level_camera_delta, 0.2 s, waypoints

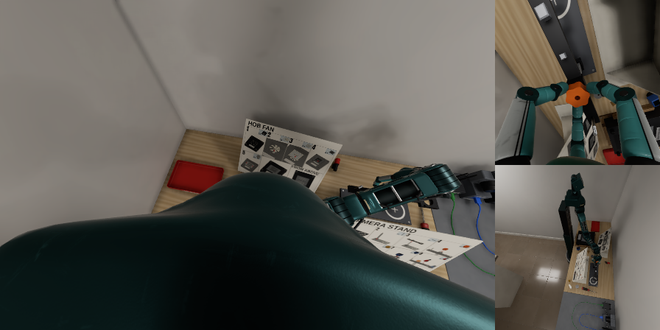R 536 627 173, 0 100 0, -87 0 -48, 34, tips 0 -25 152, 22 13 151, -23 13 152. Base. Camera 1691, 0 91 41, 100 0 0

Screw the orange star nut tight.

R500500500500497500499t500499501i501500501 B500500500
